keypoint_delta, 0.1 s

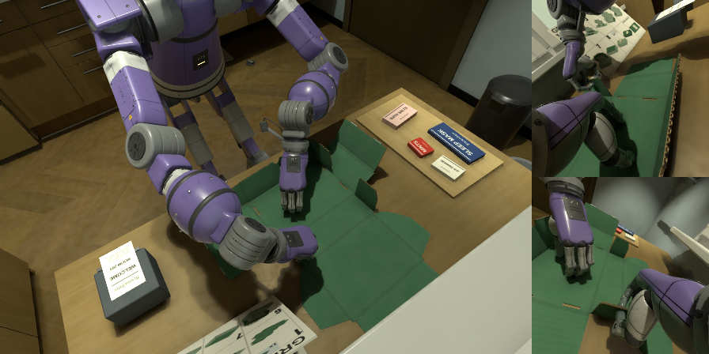R 4 674 293, -5 100 7, 94 2 35, 0, tips 17 35 106, 20 50 105, 6 45 72, -10 41 62. L -1 705 465, 0 100 -1, 11 1 99, 53, tips 15 -12 124, 21 -81 125, 4 -80 125, -12 -81 122. Base. Camera 722, -7 79 60, 100 9 0

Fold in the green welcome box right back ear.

R498498505503500496503500496t503522486i503484488m500499498r500500497 L501515502500499497501500506t500497500i500501500m500500500r500500500
